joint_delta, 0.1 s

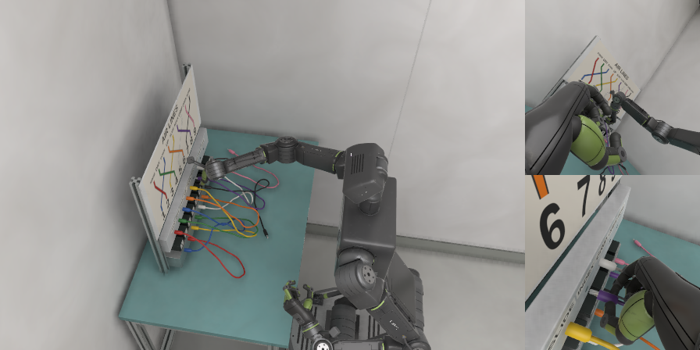R joints 75 25 -71 66 35 -99 133, 661 -254 163, 40 9 -91, -1 -99 -10, 3, tips 19 33 107, 19 56 109, 7 45 62, -10 44 55, -23 43 50. L joints -48 14 29 134 143 -62 -30, 210 181 249, 8 -99 9, -87 -11 -49, 17, tips 17 -25 106, 17 -69 108, 6 -44 75, -10 -40 66, -21 -39 59. Torso joints 454. Base. Camera 169 971 1746, 13 -63 -77, -98 -18 -2

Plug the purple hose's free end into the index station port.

R501499500494500503497497t500509495i503485490m500500500r500500500l500500500 L500500500500500500500501t500500500i500500500m500500500l500500499 B500500500
